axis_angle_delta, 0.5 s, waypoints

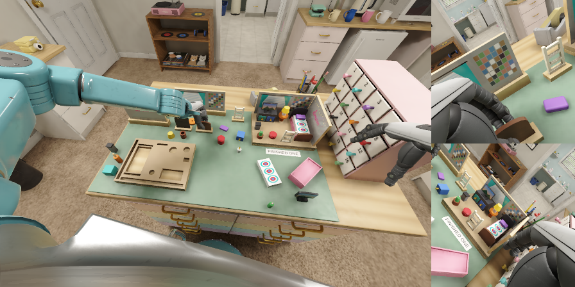R 416 -300 197, 0 0 -100, 94 34 0, 96, tips 15 -12 123, 21 106 124, 4 106 125. L 554 175 50, 3 -26 -97, -99 -12 0, 16, tips 15 -31 124, 24 -63 126, 7 -62 125. Base. Head 14 54. Camera 136 18 523, 57 14 -81, 24 -97 0

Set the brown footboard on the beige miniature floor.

right position: 0.0 0.0 0.0
left position: 0.0 0.0 -0.1; gripper: 0.7; thumb: 0.0 -0.4 0.0; index: 0.0 0.6 0.0; middle: 0.0 0.5 0.0
